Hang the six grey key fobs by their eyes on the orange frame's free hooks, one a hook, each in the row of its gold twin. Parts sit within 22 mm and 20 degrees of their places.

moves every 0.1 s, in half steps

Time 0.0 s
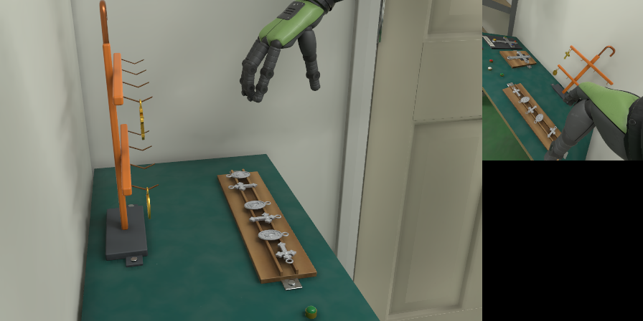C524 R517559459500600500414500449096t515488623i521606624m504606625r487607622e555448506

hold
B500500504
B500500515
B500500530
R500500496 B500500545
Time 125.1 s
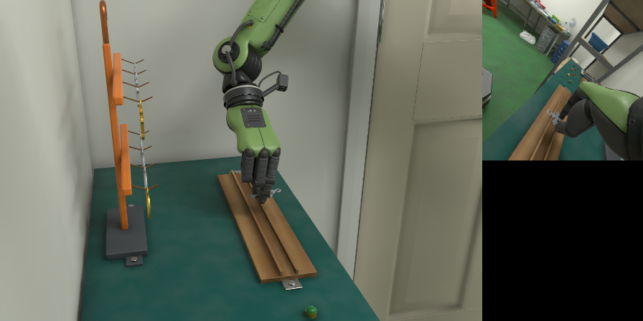C524 R506596440496600491528493404001t515535625i516557625m507545564r490542557e543497485

hold
hold
R501496489494498504500
R499494479487496507500
R499496470482496513500
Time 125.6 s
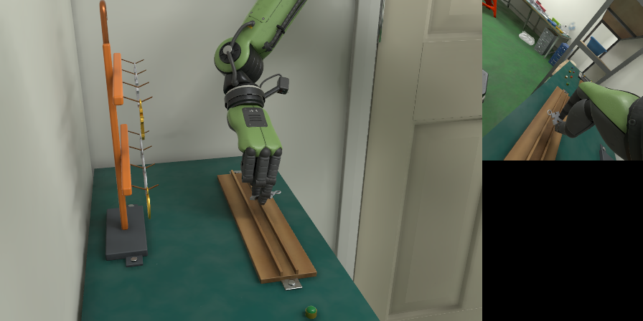C524 R506596437493599485530488405001t515535625i516557625m507545564r490542557e544498486

R501500462479496519500
R501502453477496524500
R501500449476496526500
R499500448475498528500
R499498448476498530500
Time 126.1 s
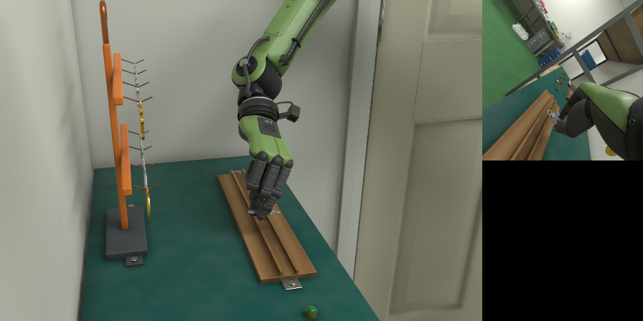C524 R505595423471589464537476410001t515535625i516557625m507545564r490542557e549507492

R502496447476496530500t501511496i501490497
R504494448478496529500t501509497i501492498
R504494448480496530500
R506492449481496533500
R506492452483494534500i502491497
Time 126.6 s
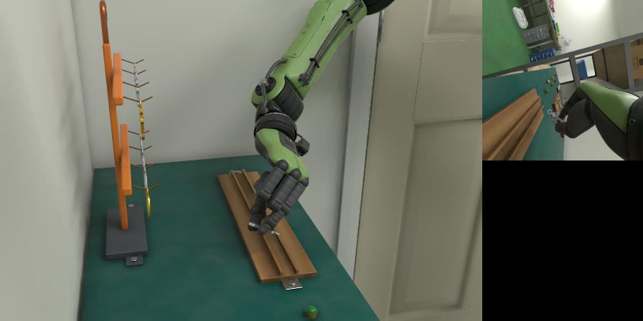C524 R505593409450569447549472417001t515536624i516558626m507545564r490542557e555521495

R507492454486494536500
R511490456489494535500
R512490459491494536500
R514490460495496538500
R514490460497498537500
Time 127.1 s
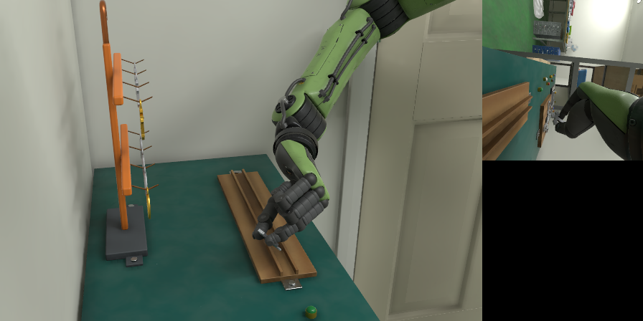C524 R508589397434544440560484422001t515535624i517557626m507545564r490542557e560532494

R516490459497500537500
R520492456497502537500
R527496446498508535500
R532498436496516530500
R536504429495520520500
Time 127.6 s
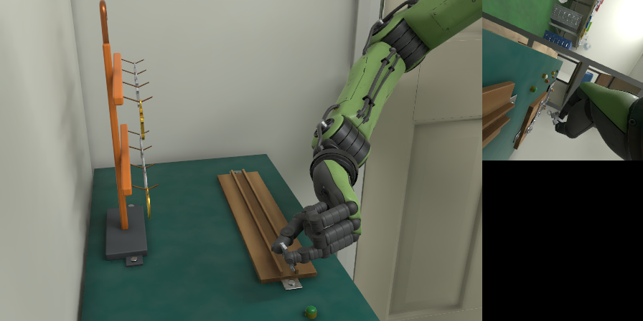C524 R514587383419520445556500417001t515535624i517557626m507545564r490542557e569547490

R536510429494522508500
R530510441496518500500
R521508459497512496500
R513506479499506497500t502509498
hold
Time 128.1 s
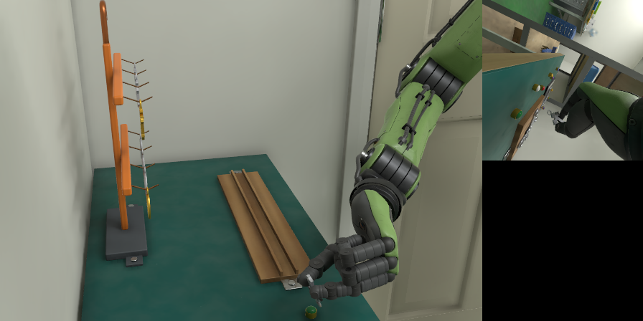C524 R519590371413518455545497411001t515535625i517557626m507545564r490542557e582563478

hold
hold
hold
hold
R499500502
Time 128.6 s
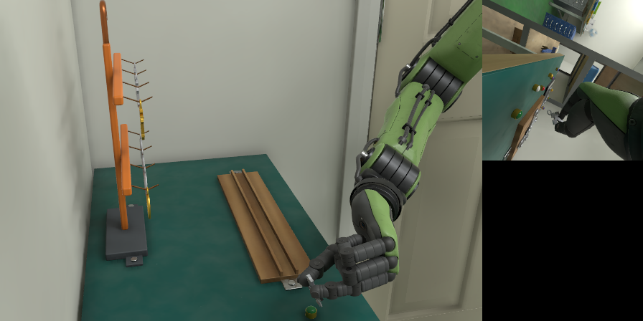C524 R519590371413519455545497411001t515535625i517557626m507545564r490542557e582562478

hold
hold
hold
R500500500
B500500499
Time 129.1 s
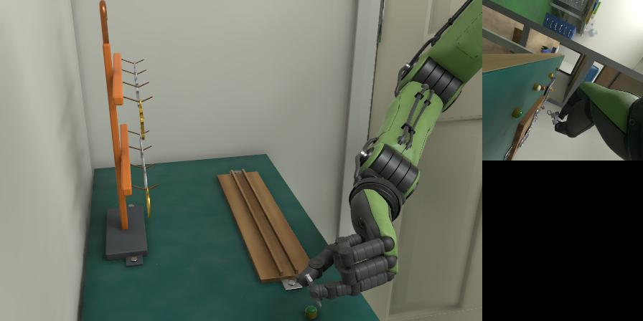C524 R519590372413519455545497411001t515535625i517557626m507545564r490542557e582562478

B500500490
B500500473
R499500502 B500500455
B500500443
B500500438
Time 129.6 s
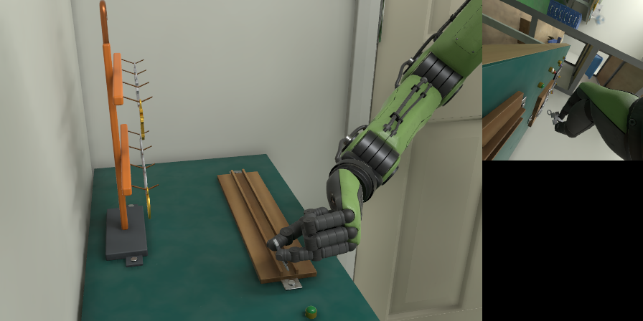C524 R510590393407519468532497405001t515535625i517557626m507545564r490542557e586562487

R499500502 B500500440
R500500500 B500500449
B500500463
B500500482
R501500496
